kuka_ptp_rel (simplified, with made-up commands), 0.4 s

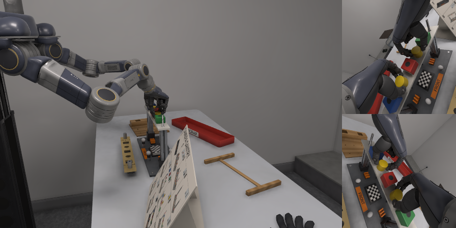R joints 15 61 -72 80 44 -66 23, 558 39 985, 0 -1 -100, 81 59 0, 27, tips 15 25 124, 23 67 125, 6 66 125, -10 43 56, -22 41 51. L joints 49 68 -86 90 61 -58 10, 557 153 984, 0 0 -100, -85 53 0, 26, tips 15 -23 124, 24 -65 125, 6 -65 125, -10 -42 56, -22 -42 51. Torso joints 660. Base. Camera 372 -1140 1340, 20 94 -29, 98 -21 -2

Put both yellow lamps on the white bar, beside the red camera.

R: PTP_REL {A1 0.00, A2 0.05, A3 0.04, A4 -0.09, A5 0.07, A6 0.02, A7 -0.09}
R: GRIP(25.2)
R: SET_thumb({thumb_x -1.2, thumb_y -15.0, thumb_z 3.7})
R: SET_index({index_x 0.9, index_y 7.0, index_z 0.8})
R: SET_middle({middle_x 0.2, middle_y 7.6, middle_z 1.7})
L: PTP_REL {A1 -0.04, A2 0.12, A3 0.12, A4 0.05, A5 0.09, A6 -0.14, A7 0.04}
L: GRIP(13.4)
L: SET_thumb({thumb_x -1.0, thumb_y 17.2, thumb_z 3.8})
L: SET_index({index_x 1.3, index_y -8.8, index_z 2.7})
L: SET_middle({middle_x 0.5, middle_y -9.0, middle_z 2.7})
L: SET_ring({ring_x 0.2, ring_y 1.1, ring_z 0.2})
